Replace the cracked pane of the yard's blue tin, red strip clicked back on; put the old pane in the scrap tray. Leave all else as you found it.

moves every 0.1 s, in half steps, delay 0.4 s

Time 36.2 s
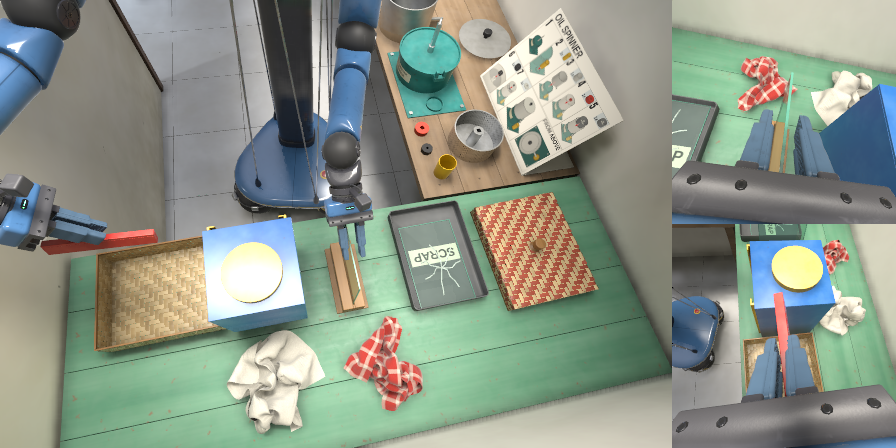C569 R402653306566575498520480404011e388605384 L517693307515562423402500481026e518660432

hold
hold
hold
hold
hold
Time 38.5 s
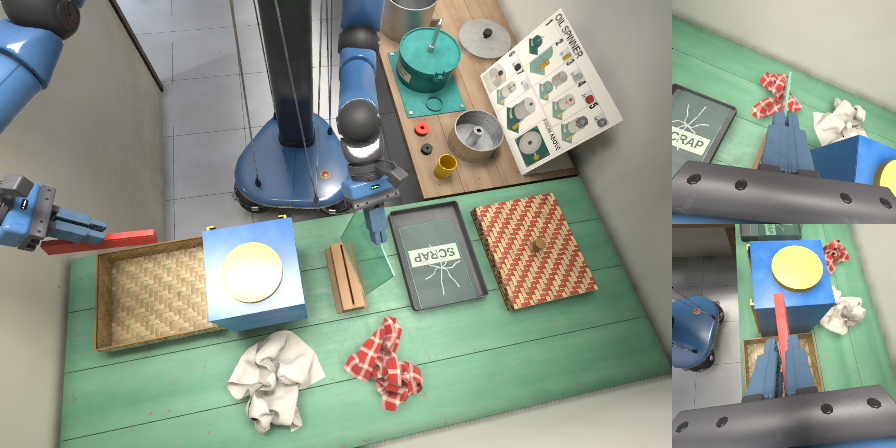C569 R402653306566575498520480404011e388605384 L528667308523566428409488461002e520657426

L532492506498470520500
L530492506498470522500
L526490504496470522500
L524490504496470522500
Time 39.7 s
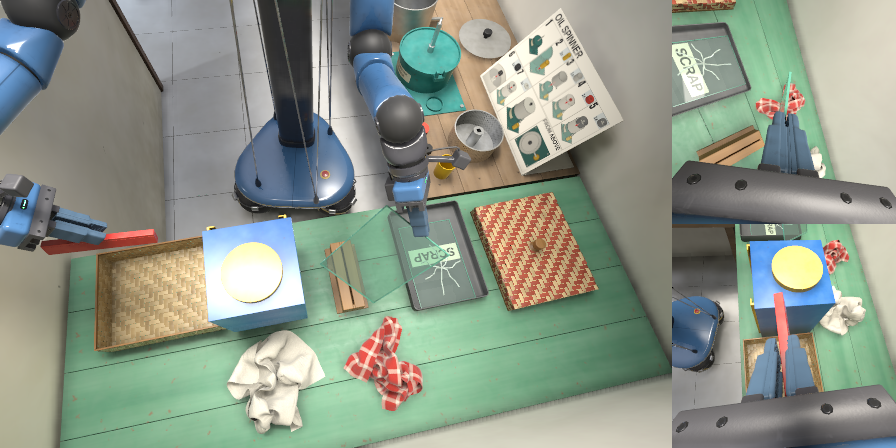C569 R402653306566575498520480404011e388605384 L548662311531578445470453417002e525652415

L498486500496472524500
L496484500496472524500
L496482498494472524500
L494484496494474524500
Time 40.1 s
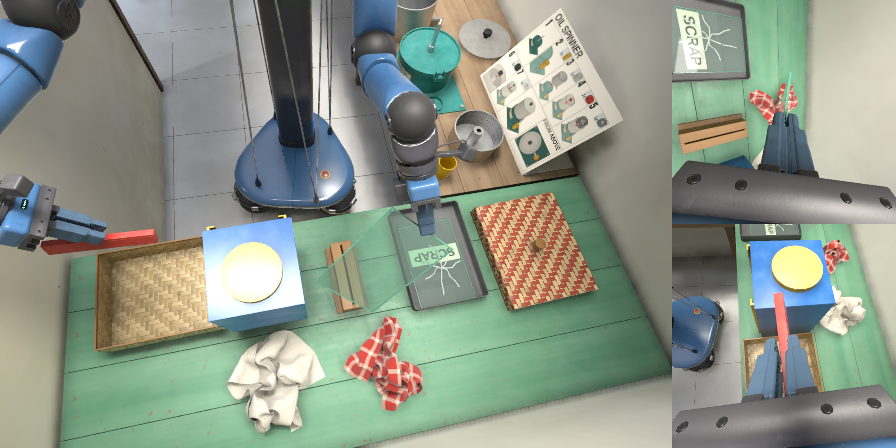C569 R402653306566575498520480404011e388605384 L549660311528581448499446416002e526650412

L490484496494474526500
L488482496494474526500
L486482498496474524500
L484482496496474526500
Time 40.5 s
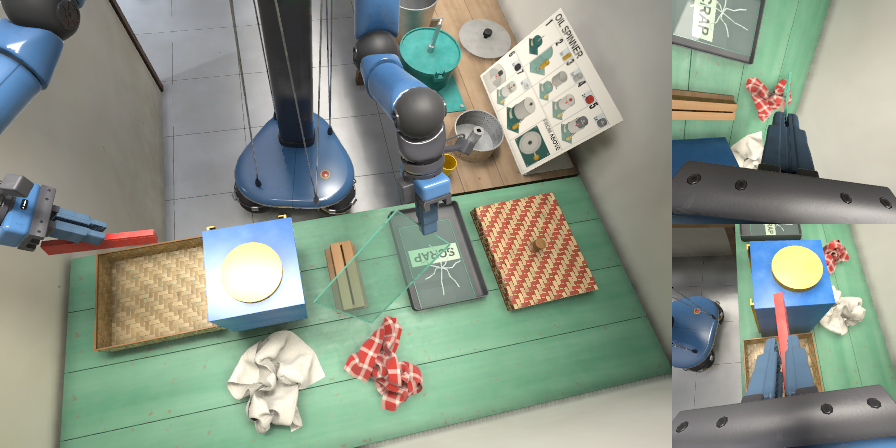C569 R402653306566575498520480404011e388605384 L549657310524584451527446420002e527648409

L482482496494474526500
L480480496494474526500
L478480496496474526500
L476480496498474528500
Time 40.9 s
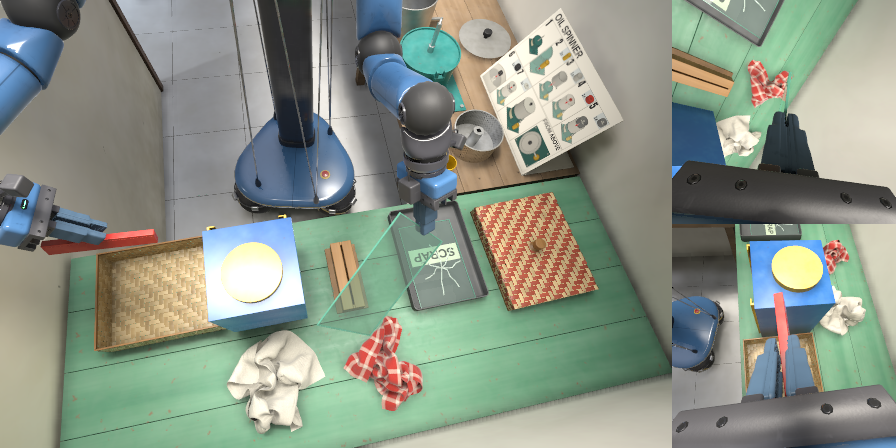C569 R402653306566575498520480404011e388605384 L546653309517586452552451430002e528645405

L474480496498474528500
L472478494498476528500
L468480496498476528500
L468478496498476528500
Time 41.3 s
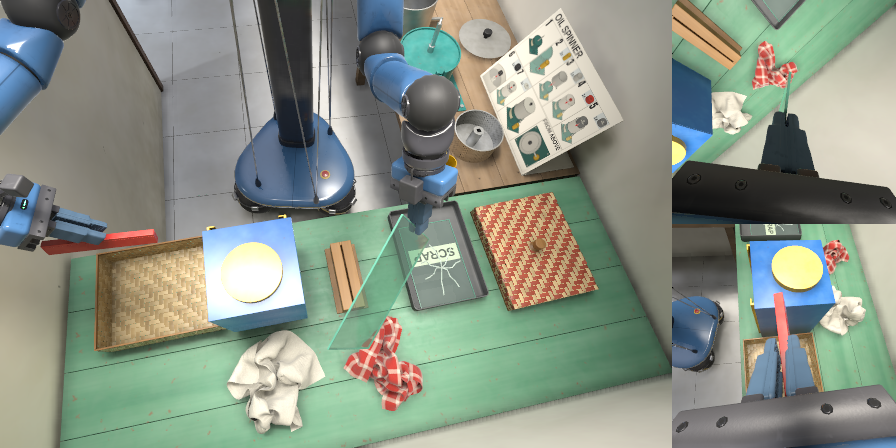C569 R402653306566575498520480404011e388605384 L541649308510588453574462445002e528643402

L466478496500476528500
L466478498500476528500
L464478498500476528500
L462478498502476528500
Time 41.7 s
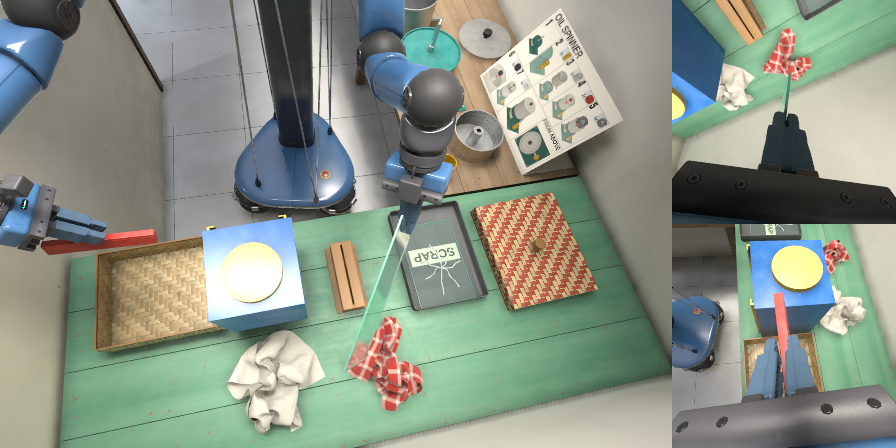C569 R402653306566575498520480404011e388605384 L535645307500588453590479461002e528640399

L464480500504478526500
L478488500502486516500
L492494500
hold
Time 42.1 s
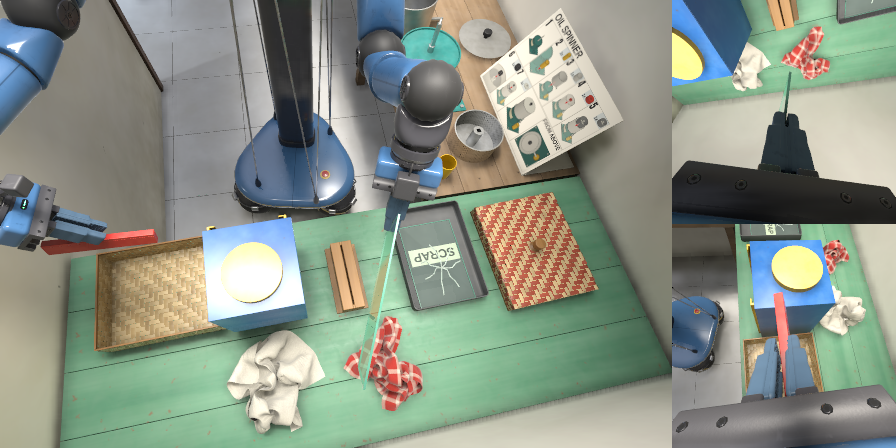C569 R402653306566575498520480404011e388605384 L527640306490588454598500479002e528638397

hold
L482490502500490512500
L464482502504480524500
L456478502506478528500
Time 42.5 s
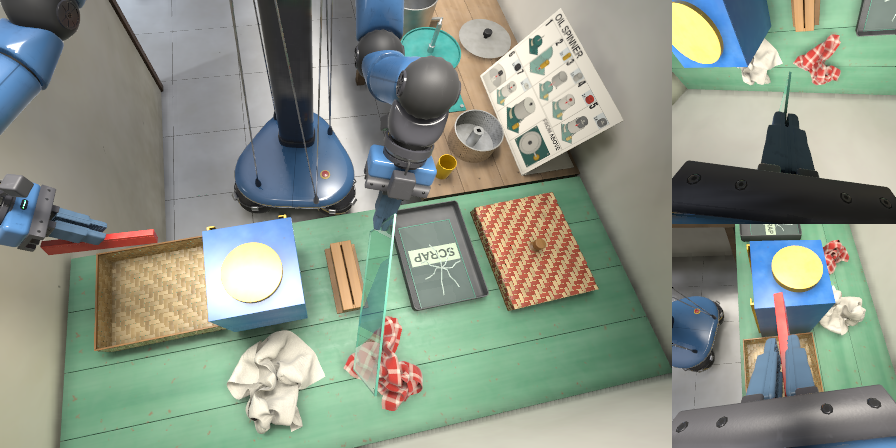C569 R402653306566575498520480404011e388605384 L523639306485588455599510488002e527636396

L456478502506478528500
L456480504508478528500
L454480506510478528500
L454480506510478528500
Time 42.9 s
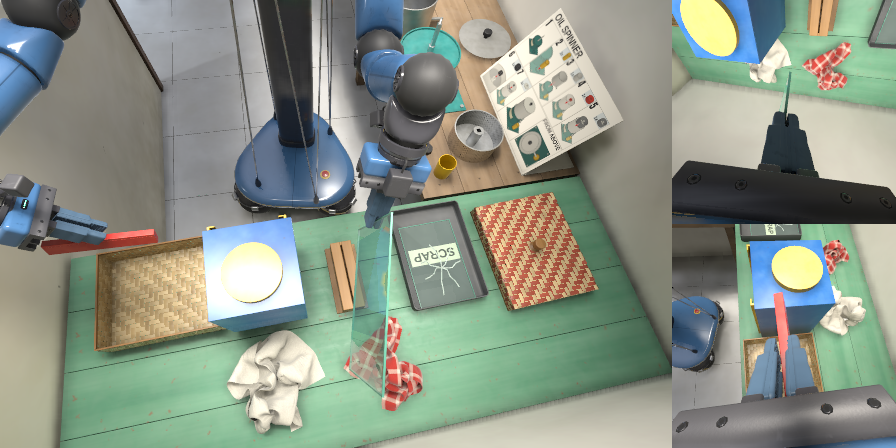C569 R402653306566575498520480404011e388605384 L518636306480587455598522498002e526636395

L454480506510478528500
L454482508512480528500
L454482510512480528500
L454484510514480526500
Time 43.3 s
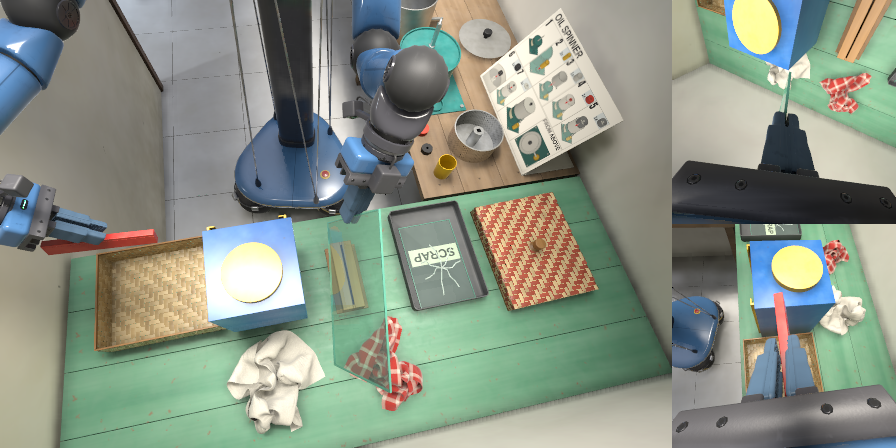C569 R402653306566575498520480404011e388605384 L507632307469585458590541517002e524634393

L454484512516480526500
L454484514516480526500
L456484514516480526500
L456486514518482524500
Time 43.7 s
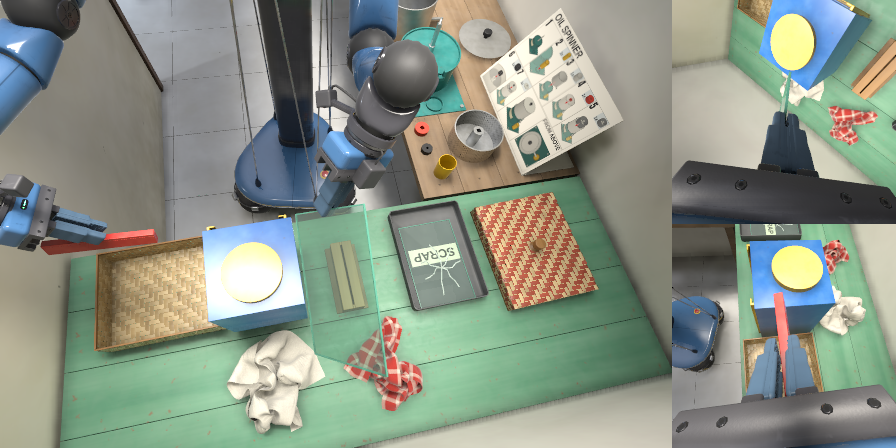C569 R402653306566575498520480404011e388605384 L497629309458582461575556536002e522633392

L456488516518482524500
L458490516520482524500
L458490516522482524500
L460490518522482522500
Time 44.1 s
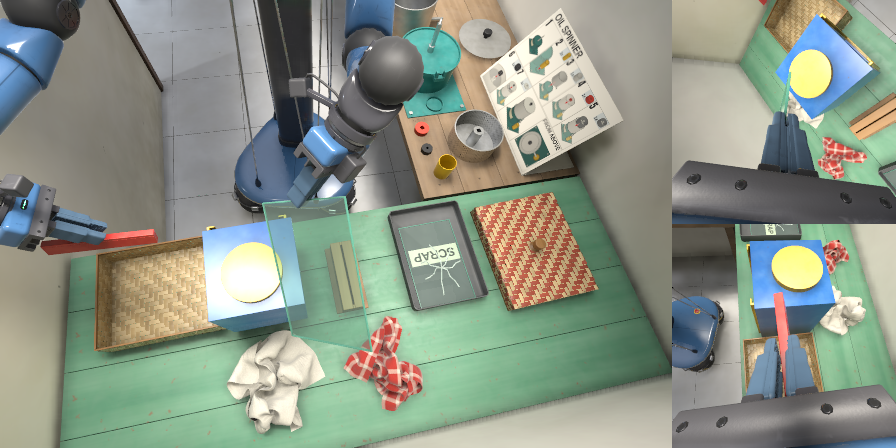C569 R402653306566575498520480404011e388605384 L487626311448578465556562555002e520633392

L460492518522482522500
L462492518522484522500
L462494520524484520500
L464496520524484520500
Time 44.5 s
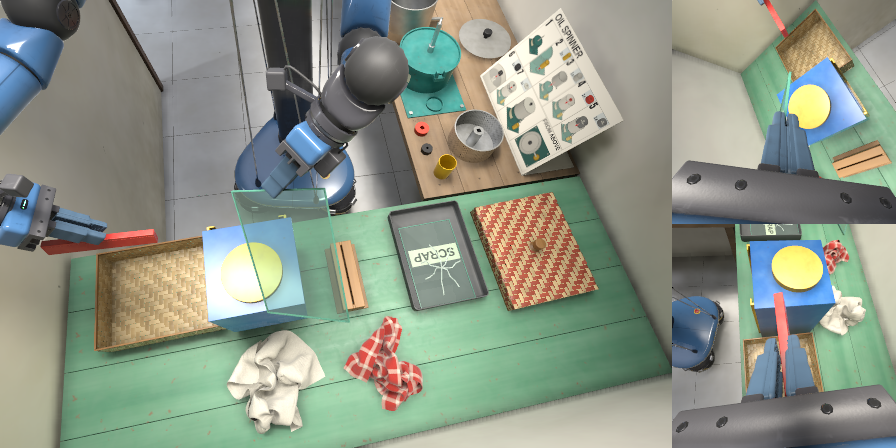C569 R402653306566575498520480404011e388605384 L477624315439573470536559572002e518633393

L466496520526484520500
L468496520526484518500
L468500520526484518500
L470502520528484518500
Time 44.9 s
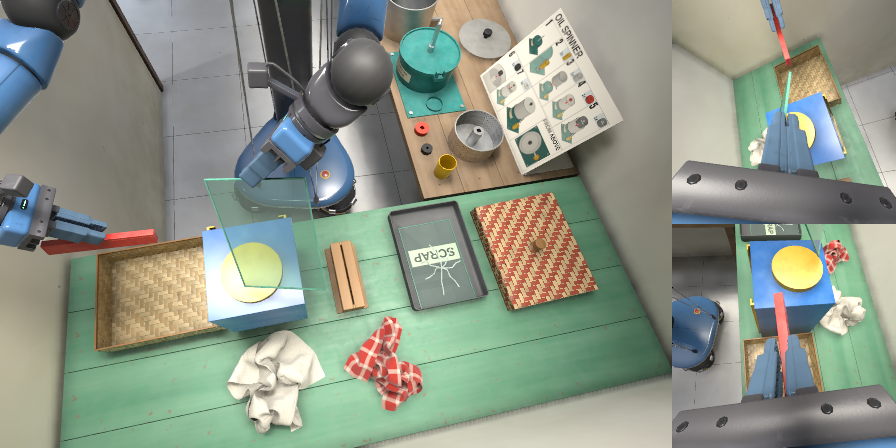C569 R402653306566575498520480404011e388605384 L468622319431568475516548586002e515634394

L472502520528484516500
L474504520528484516500
L476506518526484516500
L480508514522486512500
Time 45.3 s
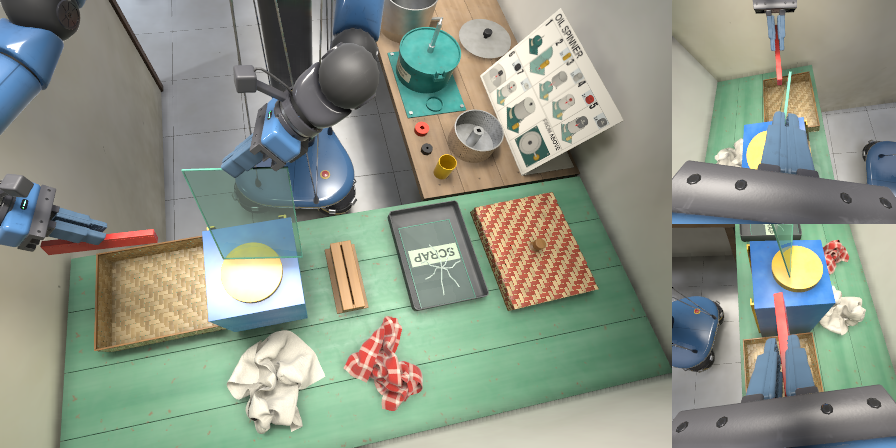C569 R402653306566575498520480404011e388605384 L461623323424562480499529596002e514636396

L488510512518490508500
L494506508510494506500
hold
hold
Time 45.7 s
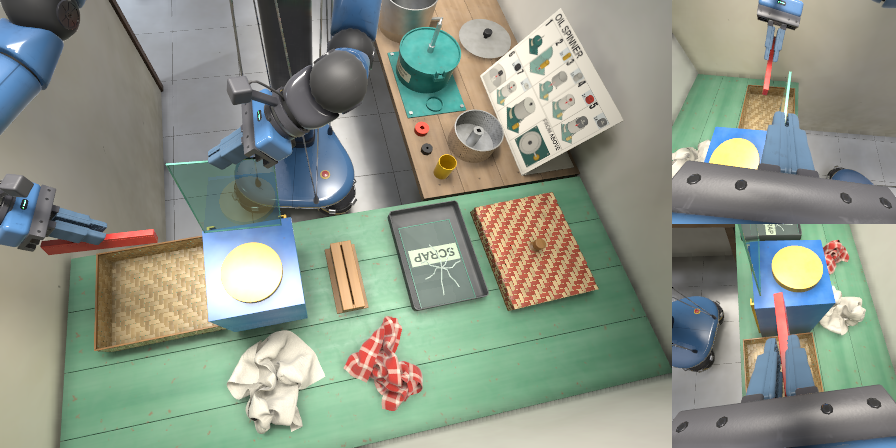C569 R402653306566575498520480404011e388605384 L455624327419557483485508599002e513639399

hold
L500510500502502500500
L500522502
L500522500
L500514498
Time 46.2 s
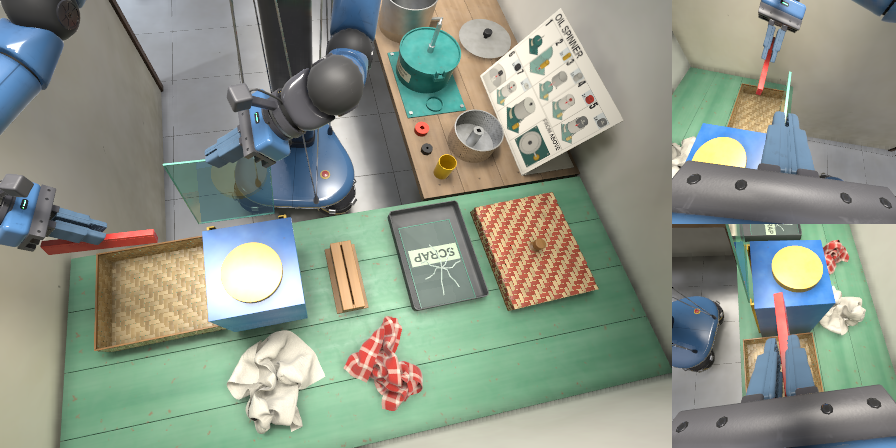C569 R402653306566575498520480404011e388605384 L454625328418555484481500598002e512641401

L502506490
L506502484
L514498490
L520498500
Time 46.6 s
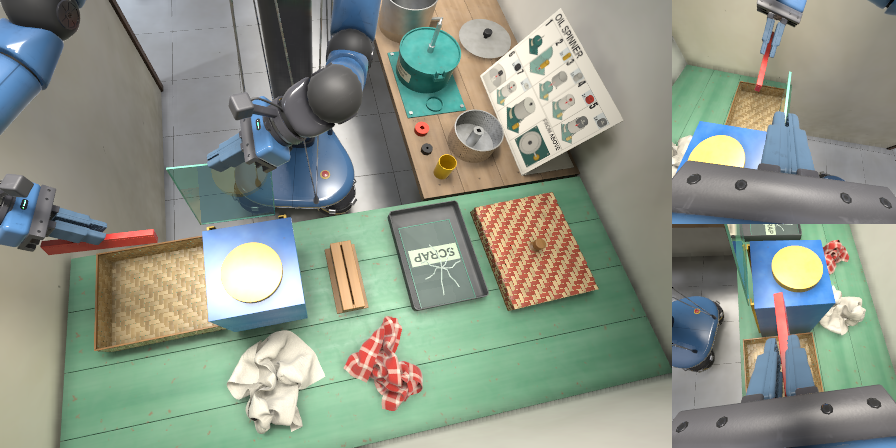C569 R402653306566575498520480404011e388605384 L454629328418555485482499598002e513642402

L522498506
L522500506
L516508506
L504516504500500498500
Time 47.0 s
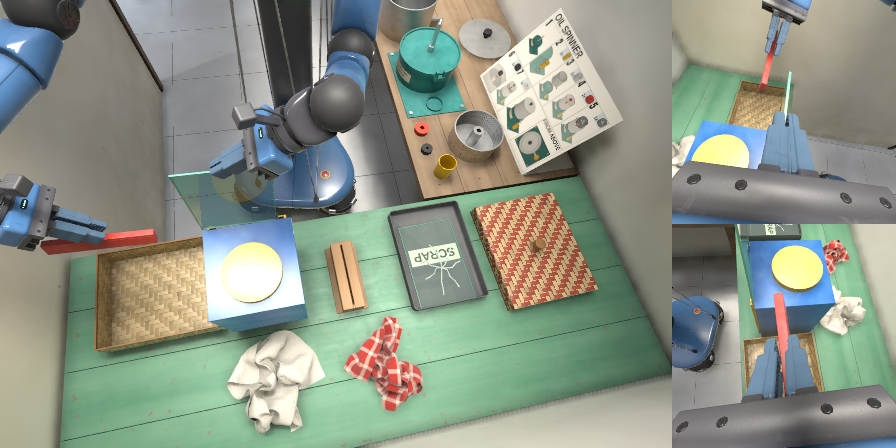C569 R402653306566575498520480404011e388605384 L455630326418555485482499598002e513641401

L488522500500500492500
L476524498502500488500
L482514500
L494502500500500498500
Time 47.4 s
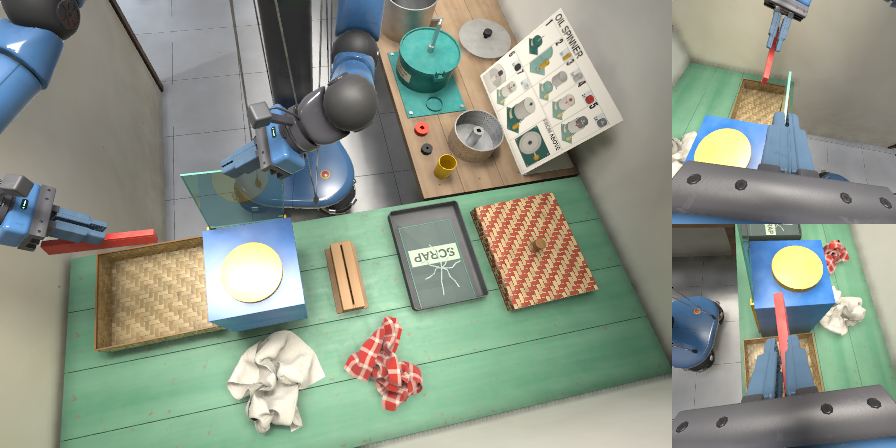C569 R402653306566575498520480404011e388605384 L460631327418555485482500598002e515642402

hold
hold
L502498502
hold
